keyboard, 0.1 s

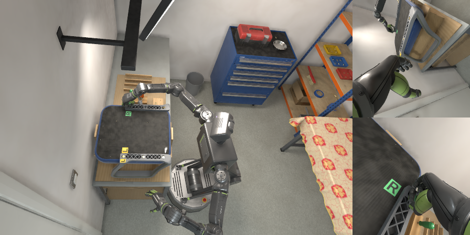R -175 1439 967, -1 100 1, -99 0 -14, 0, tips 18 39 105, 20 50 107, 7 44 66, -10 41 59, -21 41 54. L 39 1382 265, -58 81 -9, 13 -1 -99, 73, tips 15 -3 125, 21 -91 126, 4 -91 125, -13 -91 122, -27 -92 108. Base. Camera 2486, 11 84 53, 99 -13 0

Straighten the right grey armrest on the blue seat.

R> d1 L> x1
